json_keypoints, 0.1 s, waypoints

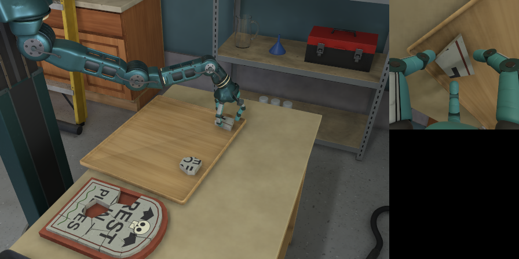R 610 357 39, 0 0 -100, -91 -42 0, 71, tips 0 -43 153, 38 22 153, -37 22 152. Base. Camera 1062 -829 899, -36 72 -59, 90 44 -2
{"arm": {"points": [609.9, 356.8, 159.3, 651.0, 375.9, 39.3, 568.9, 337.6, 39.2], "thumb": [0.0, -43.5, 152.5], "index": [38.2, 22.0, 152.9], "middle": [-37.4, 21.6, 152.2]}, "base": [0.0, 0.0, 0.000]}

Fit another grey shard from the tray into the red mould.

{"arm": {"points": [609.5, 356.3, 153.9, 651.6, 375.4, 34.1, 568.4, 337.7, 33.7], "thumb": [0.0, -43.6, 152.5], "index": [38.4, 22.1, 152.8], "middle": [-37.4, 22.3, 152.2]}, "base": [-0.4, 0.0, -0.001]}
